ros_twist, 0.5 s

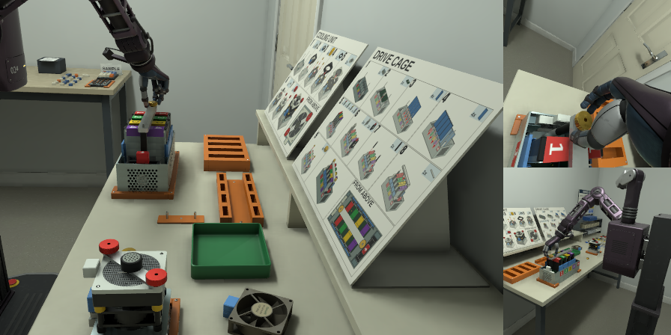R 454 20 175, 0 0 -100, 47 88 0, 35, tips 12 16 104, 19 63 106, 5 63 105, -8 34 56, -18 33 50. Base. Camera 585 -1165 458, 12 92 -37, 99 -11 6

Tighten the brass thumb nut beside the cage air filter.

twist: {linear: {x: 0.007, y: -0.001, z: -0.001}, angular: {x: 0.00, y: 0.00, z: 0.00}}
gripper: {position: 0.022}
thumb: {thumb_x: 0.001, thumb_y: 0.011, thumb_z: 0.000}
index: {index_x: 0.000, index_y: -0.017, index_z: -0.002}
middle: {middle_x: 0.000, middle_y: -0.012, middle_z: 0.000}
ring: {ring_x: 0.000, ring_y: 0.000, ring_z: 0.000}
little: {little_x: 0.000, little_y: 0.000, little_z: 0.000}
cmd_vel: {linear: {x: 0.000, y: 0.000}, angular: {z: 0.000}}
